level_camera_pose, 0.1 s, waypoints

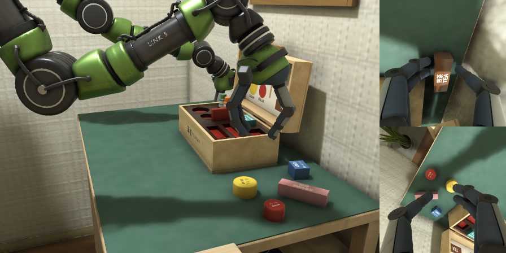R 127 226 609, 0 100 0, -88 0 48, 37, tips 0 -27 145, 12 27 147, -12 27 146. L 147 371 1158, 19 98 -4, 91 -16 38, 45, tips 0 32 145, 12 -31 146, -12 -31 146. Base. Camera 397, 0 34 94, 100 0 0
R532556402500600500412500548037t500500500i500500500m500500500 L537593539519598496591484538045t500500500i500500500m500500500 B500500500

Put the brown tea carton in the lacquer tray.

L537593539519598497591484538043t500498500i500502500m500502500
